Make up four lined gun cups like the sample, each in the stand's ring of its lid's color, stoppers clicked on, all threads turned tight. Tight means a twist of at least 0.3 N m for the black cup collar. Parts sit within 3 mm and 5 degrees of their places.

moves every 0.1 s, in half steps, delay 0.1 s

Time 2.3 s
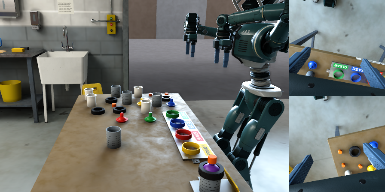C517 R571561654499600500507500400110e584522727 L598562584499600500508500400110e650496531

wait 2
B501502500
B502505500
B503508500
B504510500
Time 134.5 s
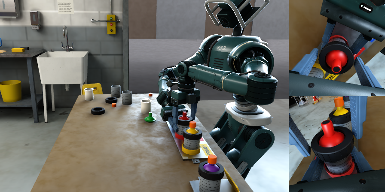C517 R543615499531534411406500467056e535587623 L541606501500600500580500559079e587555443

L500500500499392502500e501496498
L500500500499392502500
L500500500500392500500
L500500500500390500500
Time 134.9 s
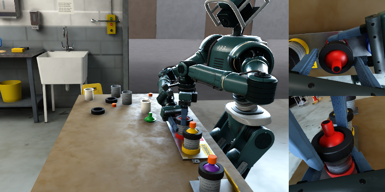C517 R543615499531534411406500467056e535587623 L541606501500600500500500600079e587555443

L500500500500390500500
L500500500500392500500
L500500500500416500500
L500500500500460500500
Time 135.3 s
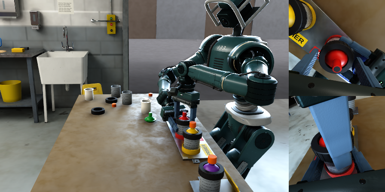C517 R543615499531534411406500467056e535587623 L541606501500600500428500569079e587556443

L500500500500490500500
Le501494498
L500500500500500500460
L500500500500500500460
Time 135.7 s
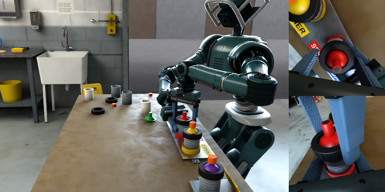C517 R543615499531534411406500467056e535587623 L541606501500600500421500561079e587555443

L500500500500500500460
L500500500500500500490
L500500500500500500490
L499500502500502500490
L499500502500524500500
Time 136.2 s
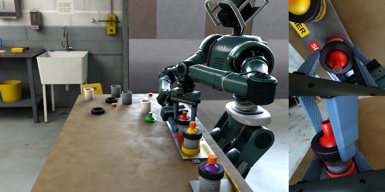C517 R543615499531534411406500467056e535587623 L541606501500600500421500561067e587555443

L500500500500564500500
L500500500500592500500
L500500500502600501500
L499500502502600501500
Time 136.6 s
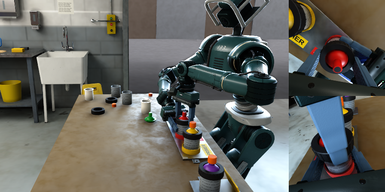C517 R543615499531534411406499467056e535587623 L541606501500600500453500588067e587555443

L499500502500600500500
L499500502500600500500e498492499
L499500502502600501500
L499500502502600501500
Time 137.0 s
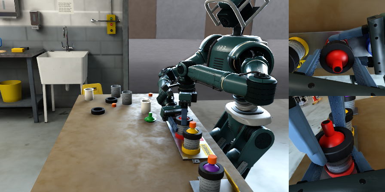C517 R543615499531534411406499467056e535587623 L541606501501600500527500596067e587555443

L499500502502602501500
L499500502502602501500
L500500503502600501500
L500500503502602501500
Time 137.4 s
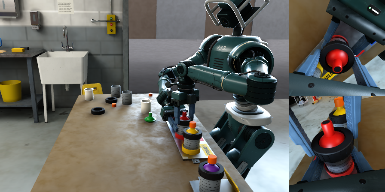C517 R543615499531534411406499467056e535587623 L541606501501600500591499542067e587555443

L500500503502602501500
L499500502502600501500
L499500502502602501500e500494500
L500500503502602501500
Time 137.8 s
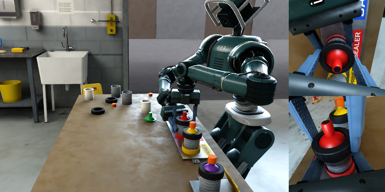C517 R543615499531534411406499467056e535587623 L541606501501600499597499477067e587556443

L500500503503602500500
L500500503503600500500
L500500503503602500500
L500500503503602500500
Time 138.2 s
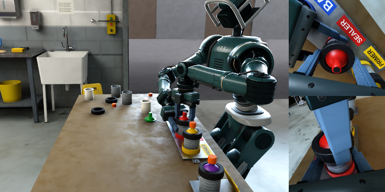C517 R543615499531534411406499467056e534587623 L541607501501600499553499415067e587555443

L500500503503602500500
L502500501503578500500e504492498
L502500501502536501500
L503500503502516501500
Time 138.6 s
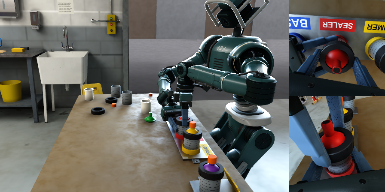C517 R543615499529534411405500469056e534586623 L541607500501600499489499401067e587555443

L502500504
hold
R503500500502492501526 L502500504501510498517
hold
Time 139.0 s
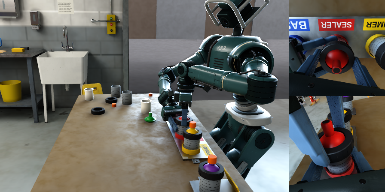C517 R543615499528533410405500470056e534586624 L541607500500600500486500401067e587554443

hold
hold
hold
hold
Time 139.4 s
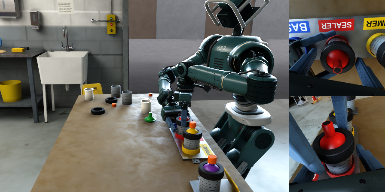C517 R543615499531534411406499467082e535586623 L541607501500600500482500402084e587554443

R498496506501498498500
R495490516
R488484534504502501491
R478480552510504503500
